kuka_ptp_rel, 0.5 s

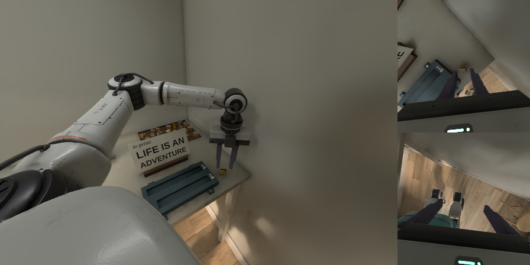R joints 135 51 -94 129 -49 96 -101, 272 -182 226, 0 0 -100, 0 -100 0, 128. L joints 104 51 -104 103 -82 86 -90, 460 250 63, 0 0 -100, 63 -78 0, 39. Torso joints 249. Base. Head 45 34. Camera 132 63 457, 58 59 -56, 71 -70 0

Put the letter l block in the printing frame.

R: PTP_REL {A1 0.12, A2 0.01, A3 0.09, A4 -0.09, A5 0.15, A6 0.13, A7 -0.02}
L: PTP_REL {A1 -2.09, A2 -0.31, A3 -3.26, A4 0.35, A5 -2.31, A6 -4.54, A7 0.47}
L: GRIP(0.0)
SET_torso({t1 -1.0})
